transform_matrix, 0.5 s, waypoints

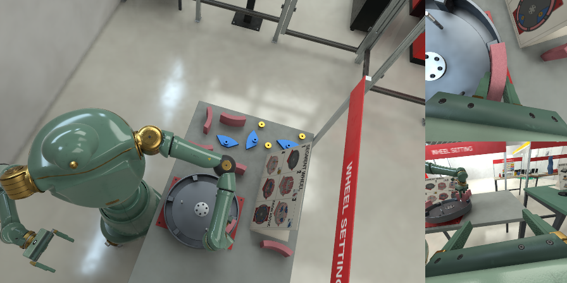R 308 -220 1047, 68 72 -14, 73 -67 13, 110. L 456 431 938, -15 39 -91, 93 36 0, 27. Base. Camera 601 214 2307, -39 22 -90, 38 92 6
right matrix: -0.003 0.733 0.680 0.308 0.192 -0.667 0.720 -0.220 0.981 0.133 -0.139 1.047; gripper: 0.110
left matrix: -0.328 0.932 -0.151 0.456 0.846 0.361 0.393 0.431 0.421 0.001 -0.907 0.938; gripper: 0.027
base: 0.000 0.000 0.000

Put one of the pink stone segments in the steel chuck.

right matrix: -0.004 0.733 0.680 0.308 0.192 -0.667 0.720 -0.220 0.981 0.133 -0.138 1.047
left matrix: -0.328 0.932 -0.151 0.455 0.846 0.361 0.393 0.431 0.421 0.001 -0.907 0.938; gripper: 0.044
